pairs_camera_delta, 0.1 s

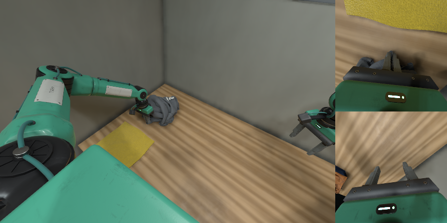R 494 115 539, 1 70 72, -23 -70 68, 67. L -123 61 923, 15 77 62, -77 -30 56, 4. Base. Head 34 46. Camera 1520, 0 -70 -72

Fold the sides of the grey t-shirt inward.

R: position x=+0 y=+0 z=+0 rotation rx=+0.0 ry=+0.0 rz=+0.0 | L: position x=+1 y=-1 z=-1 rotation rx=+0.0 ry=+0.1 rz=+0.0 grip=-4 | base forward=+0 left=+0 turn_left=+0.0 | head pan=-0.1 tilt=+0.0
